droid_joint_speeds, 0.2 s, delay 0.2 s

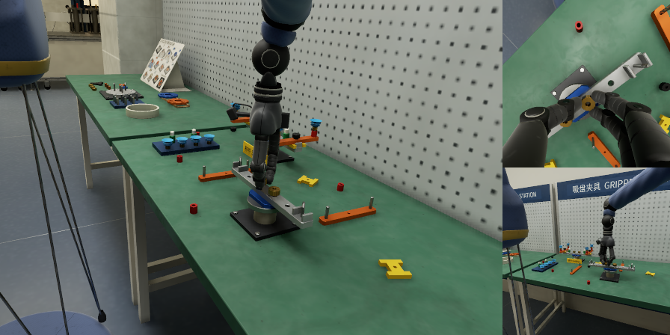R joints 90 64 -112 123 -72 -13 98, 563 -387 107, 0 -1 -100, 66 75 0, 13, tips 0 -18 177, 15 18 178, -15 16 178. Torso joints 838. Base. Camera 152 -1046 446, 46 80 -38, 88 -48 6

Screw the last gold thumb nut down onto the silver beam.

[-0.05, -0.01, 0.07, -0.01, -0.05, 0.01, 1.81, 1.00, 0.000, 0.000, 0.000, 0.000, 0.000, 0.000, 0.000, 0.000, 0.000, -0.002, 0.000, 0.000, 0.00]
